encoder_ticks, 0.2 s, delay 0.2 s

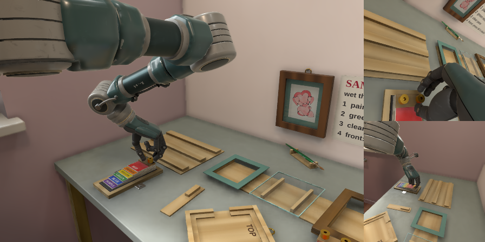R joints 78 56 -109 108 -127 96 -33, 456 -313 58, -1 1 -100, 5 -100 -1, 20, tips 15 29 124, 24 65 126, 6 65 126, -10 41 66, -22 39 59. Torso joints 743. Base. Camera -308 -279 449, 92 -17 -35, -19 -98 -4
2940,2689,807,3277,603,3136,1674,20,15,29,124,24,65,126,6,65,126,-10,41,66,-22,39,59,743,0,0,2048

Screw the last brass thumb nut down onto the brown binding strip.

2974,2853,715,3409,316,2822,1243,20,15,30,124,23,65,126,6,64,126,-10,40,65,-21,40,60,743,0,0,2048
